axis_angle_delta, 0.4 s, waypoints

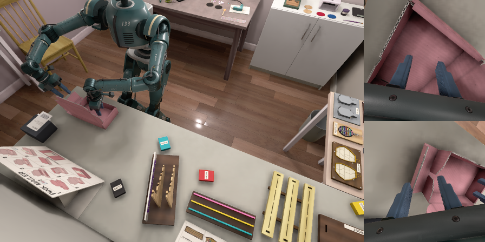R 524 -162 110, -15 38 -91, -61 69 39, 45. L 503 71 69, 3 -12 -99, 89 46 -3, 41. Base. Camera 884 806 976, -49 -26 -83, -47 88 1

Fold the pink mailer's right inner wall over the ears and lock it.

right position: 0.3 -2.9 -1.6; rotation: 0.09 0.29 -0.95 17.0
left position: 0.0 -0.2 -2.7; rotation: -0.07 -0.09 -0.99 16.7; gripper: 4.6
base: 0.0 0.0 0.0
